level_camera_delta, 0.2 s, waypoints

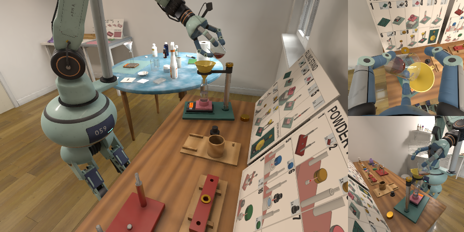R 155 182 791, 63 60 -49, -76 35 -54, 66, tips 0 -34 146, 45 26 147, -32 19 147. Base. Camera 463, -3 53 85, 100 6 0

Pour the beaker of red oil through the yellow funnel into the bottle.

R500500498509503488485t500511497i500501500m510487496 B500500500
